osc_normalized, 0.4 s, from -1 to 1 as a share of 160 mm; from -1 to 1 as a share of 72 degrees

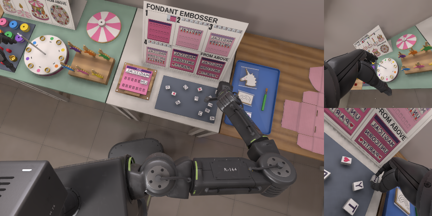R 348 -539 26, 0 0 -100, 91 -42 0, 12, tips 12 22 104, 13 57 105, 5 36 62, -8 34 56, -18 33 50. L 511 203 350, 0 0 -100, -100 0 0, 81, tips 13 10 103, 18 -89 104, 3 -90 105, -11 -90 102, -24 -88 86. Base. Camera 140 -239 909, 20 -2 -98, -17 -99 -1

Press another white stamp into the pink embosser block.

[0.001, 0.002, -0.003, 0.000, 0.000, 0.000, 0.89, -0.001, 0.030, 0.000, 0.001, -0.022, 0.001, 0.000, 0.000, 0.000, 0.000, 0.000, 0.000, 0.000, 0.000, 0.000, 0.000, 0.000, 0.000, 0.000, 0.000, 0.000, -1.00, 0.000, 0.000, 0.000, 0.000, 0.000, 0.000, 0.000, 0.000, 0.000, 0.000, 0.000, 0.000, 0.000, 0.000, 0.000, 0.000, 0.000, 0.000]
